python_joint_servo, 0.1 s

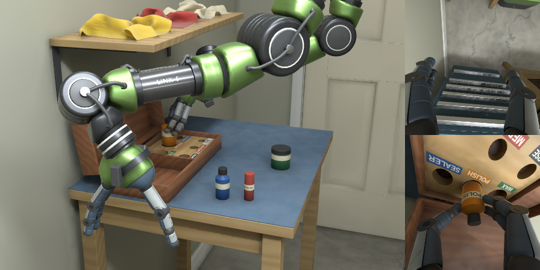R joints -22 13 72 -43 -60 -74, 629 -55 85, 40 23 -89, -50 86 0, 35, tips 0 -26 145, 12 25 146, -12 26 147. L joints 41 32 54 -28 -115 -46, 443 593 125, 0 0 -100, -100 0 0, 126, tips 0 75 145, 12 -74 147, -12 -74 147. Torso joints 789. Base. Camera 92 1270 559, 30 -90 -33, -95 -31 0
right.servo_j([-0.390, 0.219, 1.259, -0.748, -1.045, -1.283])
right.gripper.move(0.035)
right.move_thumb(0.000, -0.026, 0.145)
right.move_index(0.012, 0.025, 0.146)
right.move_middle(-0.012, 0.026, 0.147)
left.servo_j([0.711, 0.556, 0.942, -0.483, -2.015, -0.805])
left.gripper.move(0.126)
left.move_thumb(0.000, 0.075, 0.145)
left.move_index(0.012, -0.074, 0.147)
left.move_middle(-0.012, -0.074, 0.147)
torso.move(0.789)
base.move(0.000, 0.000, 0.000)

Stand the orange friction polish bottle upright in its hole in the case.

right.servo_j([-0.389, 0.222, 1.240, -0.754, -1.032, -1.271])
right.gripper.move(0.020)
right.move_thumb(0.000, -0.014, 0.141)
right.move_index(0.012, 0.015, 0.144)
right.move_middle(-0.012, 0.014, 0.144)
